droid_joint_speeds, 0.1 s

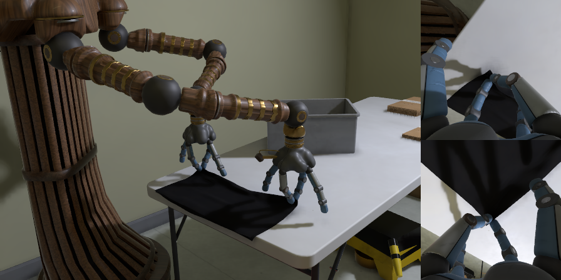R joints 37 78 -99 65 83 -77 -21, 824 -312 786, -1 0 -100, 63 77 0, 0, tips 0 -9 179, 115 0 177, 0 10 179, -116 0 177. L joints 22 80 -112 117 70 -76 -29, 479 -32 784, 0 0 -100, 63 78 0, 0, tips 0 10 179, 116 0 177, 0 -9 179, -126 0 173. Torso joints 300. Camera 749 -1613 1424, -13 94 -32, 99 12 -5

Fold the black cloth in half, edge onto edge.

[-0.29, -0.08, 0.06, -0.38, -0.01, 0.03, -0.08, 1.00, 0.000, 0.000, 0.000, 0.000, 0.000, 0.000, 0.000, 0.000, 0.000, 0.000, 0.000, 0.000, 0.17, 0.00, -0.07, -0.09, -0.02, 0.09, -0.23, 1.00, 0.000, 0.000, 0.000, 0.000, 0.000, 0.000, 0.000, 0.000, 0.000, 0.000, 0.000, 0.000, 0.000]
